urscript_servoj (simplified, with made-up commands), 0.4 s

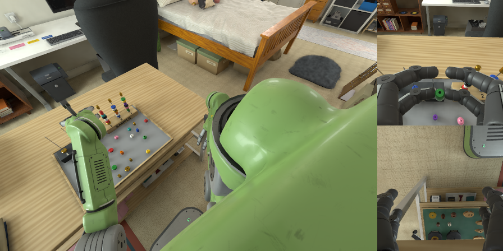R joints 51 -33 65 81 118 150 -22, 286 -449 -5, 0 0 -100, 1 100 0, 126, tips 18 -74 147, 18 74 147, -18 74 147, -18 -74 147. L joints -33 2 53 67 128 82 -86, 670 -46 195, 86 -2 -50, -3 -100 0, 9, tips 18 14 129, 18 -10 129, -18 -13 131, -18 14 130. Torso joints 637. Base. Camera 82 -56 675, 40 -44 -81, -74 -68 0
right: servoj([0.8865, -0.5720, 1.1419, 1.4086, 2.0668, 2.6134, -0.3818])
right: rq_move(0)
right: set_thumb([0.018, -0.074, 0.147])
right: set_index([0.018, 0.074, 0.147])
right: set_middle([-0.018, 0.074, 0.147])
right: set_ring([-0.018, -0.074, 0.147])
left: servoj([-0.5674, 0.0328, 0.9322, 1.1734, 2.2355, 1.4302, -1.4980])
left: rq_move(238)
left: set_thumb([0.018, 0.014, 0.129])
left: set_index([0.018, -0.010, 0.129])
left: set_middle([-0.018, -0.013, 0.131])
left: set_ring([-0.018, 0.014, 0.130])
set_torso([0.637])
set_base([0.000, 0.000, 0.0000])

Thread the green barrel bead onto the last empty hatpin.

right: servoj([0.8878, -0.5734, 1.1429, 1.4092, 2.0668, 2.6136, -0.3833])
left: servoj([-0.5016, 0.1199, 0.8900, 1.1049, 2.2977, 1.3706, -1.5054])
left: set_thumb([0.018, 0.015, 0.130])
left: set_middle([-0.018, -0.010, 0.129])
left: set_ring([-0.018, 0.010, 0.128])
